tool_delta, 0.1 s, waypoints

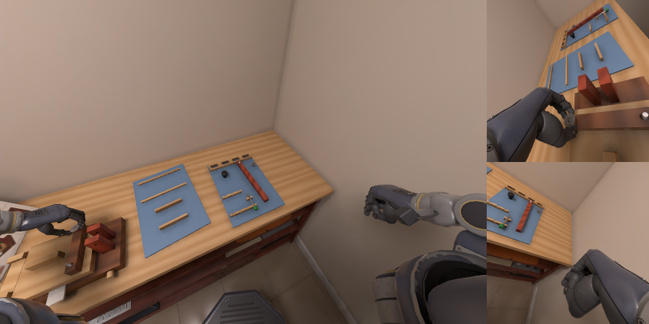R 365 441 224, 0 100 -1, -9 1 100, 0, tips 21 44 80, 17 48 124, 6 44 75, -10 40 66, -22 38 59. L -606 582 236, 0 100 1, -62 0 -78, 20, tips 16 -30 124, 24 -66 126, 6 -64 125, -9 -41 57, -21 -40 53. Base. Camera 702, 0 72 70, 100 0 0

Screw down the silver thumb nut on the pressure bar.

R500500500500500500500t500499500i500500500m500500499r500499500l500500500 L501500500500500529485t500493498i499507498m500504499r500500500l500500499 B500500500
